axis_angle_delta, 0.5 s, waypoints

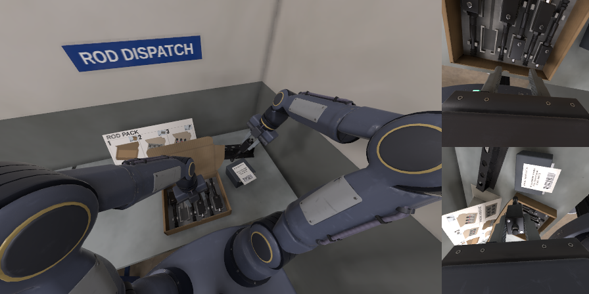R 387 -303 1137, 24 35 -91, -91 -26 -34, 30. L 303 -35 997, -7 -7 -99, 7 -100 7, 50. Base. Head -23 48. Camera 44 -33 1588, 61 -26 -75, -39 -92 0

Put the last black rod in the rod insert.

right position: -3.2 6.9 2.4; rotation: 0.38 -0.66 0.65 23.6; gripper: 0.0
left position: 1.2 -0.6 9.2; rotation: -0.15 0.56 0.82 20.3
base: 0.0 0.0 0.0
